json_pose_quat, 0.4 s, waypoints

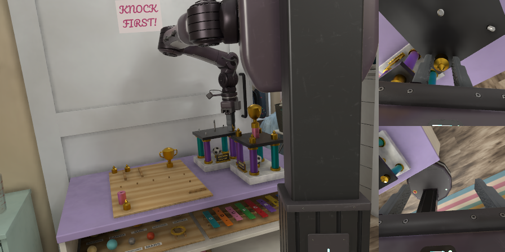R 407 -177 336, 0 0 -100, 0 -100 0, 110. L 537 179 171, 0 0 -100, 95 -30 0, 34. Base. Camera -740 181 459, 97 14 -21, 12 -99 -9
{"right": {"position": [0.407, -0.177, 0.336], "rotation": [0.000, 1.000, 0.000, -0.001], "gripper": 0.110}, "left": {"position": [0.537, 0.179, 0.171], "rotation": [0.000, -0.806, -0.592, 0.001], "gripper": 0.034}, "base": [0.000, 0.000, 0.000]}

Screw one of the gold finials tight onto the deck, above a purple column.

{"right": {"position": [0.407, -0.177, 0.335]}, "left": {"position": [0.537, 0.180, 0.170], "rotation": [0.003, -0.496, -0.868, 0.000]}}
